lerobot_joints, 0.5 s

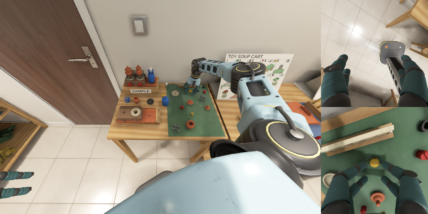R joints 81 55 -108 50 -77 68 -54, 524 -510 23, 0 0 -100, -69 -72 0, 31, tips 19 -24 131, 19 24 131, -19 23 131, -19 -23 131. L joints 142 99 -118 139 -76 110 -45, 292 330 258, 0 0 -100, 0 -100 0, 112, tips 19 66 131, 19 -66 131, -19 -66 131, -19 66 131. Torso joints 702. Base. Head -28 53. Camera 118 -35 592, 53 -29 -80, -47 -88 0
{"right_j1.pos": 81.4, "right_j2.pos": 55.3, "right_j3.pos": -108.0, "right_j4.pos": 49.8, "right_j5.pos": -77.0, "right_j6.pos": 67.7, "right_j7.pos": -53.7, "right_grip.pos": 28, "right_thumb_x.pos": 18.8, "right_thumb_y.pos": -23.8, "right_thumb_z.pos": 130.7, "right_index_x.pos": 18.6, "right_index_y.pos": 23.8, "right_index_z.pos": 130.8, "right_middle_x.pos": -18.6, "right_middle_y.pos": 23.4, "right_middle_z.pos": 130.8, "right_ring_x.pos": -18.6, "right_ring_y.pos": -23.4, "right_ring_z.pos": 130.7, "left_j1.pos": 142.1, "left_j2.pos": 98.6, "left_j3.pos": -118.2, "left_j4.pos": 139.4, "left_j5.pos": -76.1, "left_j6.pos": 110.4, "left_j7.pos": -44.8, "left_grip.pos": 100, "left_thumb_x.pos": 18.6, "left_thumb_y.pos": 66.1, "left_thumb_z.pos": 131.0, "left_index_x.pos": 18.6, "left_index_y.pos": -66.1, "left_index_z.pos": 131.0, "left_middle_x.pos": -18.6, "left_middle_y.pos": -66.1, "left_middle_z.pos": 131.0, "left_ring_x.pos": -18.6, "left_ring_y.pos": 66.1, "left_ring_z.pos": 131.0, "t1.pos": 702.1, "forward.pos": 0.0, "left.pos": 0.0, "turn_left.pos": 0.0, "pan.pos": -28.1, "tilt.pos": 52.6}

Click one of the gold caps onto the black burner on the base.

{"right_j1.pos": 80.3, "right_j2.pos": 55.0, "right_j3.pos": -107.9, "right_j4.pos": 49.3, "right_j5.pos": -77.0, "right_j6.pos": 66.4, "right_j7.pos": -53.8, "right_grip.pos": 23, "right_thumb_x.pos": 18.8, "right_thumb_y.pos": -19.0, "right_thumb_z.pos": 130.7, "right_index_x.pos": 18.6, "right_index_y.pos": 19.2, "right_index_z.pos": 130.8, "right_middle_x.pos": -18.6, "right_middle_y.pos": 18.8, "right_middle_z.pos": 130.8, "right_ring_x.pos": -18.6, "right_ring_y.pos": -18.8, "right_ring_z.pos": 130.7, "left_j1.pos": 142.1, "left_j2.pos": 98.6, "left_j3.pos": -118.2, "left_j4.pos": 139.4, "left_j5.pos": -76.1, "left_j6.pos": 110.4, "left_j7.pos": -44.8, "left_grip.pos": 100, "left_thumb_x.pos": 18.6, "left_thumb_y.pos": 66.1, "left_thumb_z.pos": 131.0, "left_index_x.pos": 18.6, "left_index_y.pos": -66.1, "left_index_z.pos": 131.0, "left_middle_x.pos": -18.6, "left_middle_y.pos": -66.1, "left_middle_z.pos": 131.0, "left_ring_x.pos": -18.6, "left_ring_y.pos": 66.1, "left_ring_z.pos": 131.0, "t1.pos": 701.9, "forward.pos": 0.0, "left.pos": 0.0, "turn_left.pos": 0.0, "pan.pos": -28.1, "tilt.pos": 52.6}
